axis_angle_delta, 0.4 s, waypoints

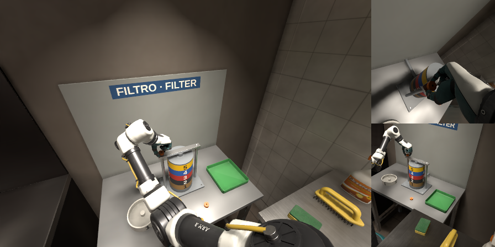R 548 -296 299, 1 0 -100, 26 -97 0, 13, tips 15 27 124, 15 66 125, 6 43 74, -10 40 66, -22 39 59. Base. Camera 64 -59 790, 66 -54 -52, -63 -78 0

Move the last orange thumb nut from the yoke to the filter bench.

position: 0.0 -0.1 -0.1; rotation: -0.05 0.60 0.80 0.3; gripper: 0.0; thumb: 0.2 1.9 -0.5; index: 0.3 -2.0 -0.6; middle: 0.1 0.0 -0.3; ring: 0.0 0.0 -0.2; little: 0.1 0.0 -0.2
base: 0.0 0.0 0.0
